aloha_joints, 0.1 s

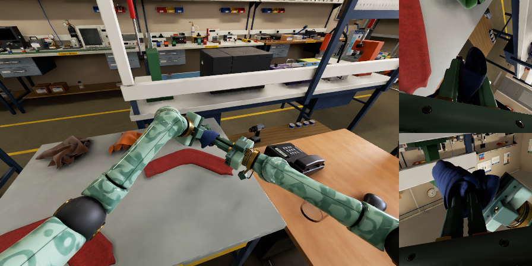R joints 42 44 -49 104 113 -1 114, 597 -112 955, 71 71 3, -70 71 -10, 8. L joints 63 1 -43 77 57 -77 112, 657 -70 946, 54 -54 -64, 45 -46 77, 17. Torso joints 273. Base. Head -6 38. Camera 179 -9 1320, 78 -8 -61, -10 -99 0
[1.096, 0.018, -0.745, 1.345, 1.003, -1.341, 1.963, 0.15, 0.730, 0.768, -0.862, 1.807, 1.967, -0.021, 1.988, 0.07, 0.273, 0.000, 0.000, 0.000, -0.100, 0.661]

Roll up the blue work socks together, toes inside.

[1.097, 0.017, -0.745, 1.345, 1.003, -1.343, 1.965, 0.10, 0.680, 0.784, -0.812, 1.835, 1.972, -0.044, 1.983, 0.08, 0.273, 0.000, 0.000, 0.000, -0.099, 0.664]
